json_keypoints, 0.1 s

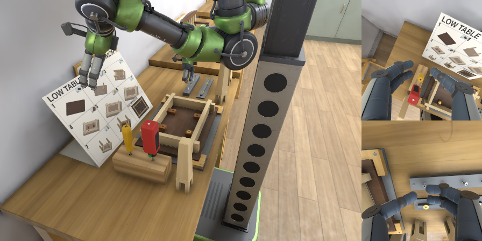R 267 -254 828, 1 2 -100, 3 -100 -2, 15, tips 0 -17 129, 12 15 131, -12 16 131. L 351 332 1120, 34 13 -93, 31 -95 -2, 33, tips 0 26 145, 12 -25 146, -12 -25 146. Base. Camera -54 781 1413, 26 -75 -61, -94 -33 0
{"right": {"points": [266.3, -256.1, 947.7, 266.6, -236.4, 828.0, 267.6, -271.7, 827.4], "thumb": [0.0, -16.7, 129.1], "index": [11.5, 15.4, 130.6], "middle": [-11.5, 16.0, 131.2]}, "left": {"points": [310.7, 316.2, 1232.3, 359.4, 307.0, 1119.8, 342.6, 357.7, 1121.1], "thumb": [0.0, 25.7, 145.1], "index": [11.5, -24.7, 146.4], "middle": [-11.5, -24.7, 146.4]}, "base": [0.0, 0.0, 0.000]}

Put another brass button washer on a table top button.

{"right": {"points": [221.2, -321.4, 939.4, 223.4, -304.3, 819.4, 220.1, -339.3, 819.5], "thumb": [0.0, -16.5, 128.9], "index": [11.5, 15.3, 130.4], "middle": [-11.5, 15.5, 131.1]}, "left": {"points": [310.0, 316.2, 1232.5, 358.7, 307.2, 1120.0, 342.0, 357.5, 1121.3], "thumb": [0.0, 25.1, 145.1], "index": [11.5, -24.0, 146.3], "middle": [-11.5, -24.0, 146.3]}, "base": [-0.2, 0.0, 0.000]}
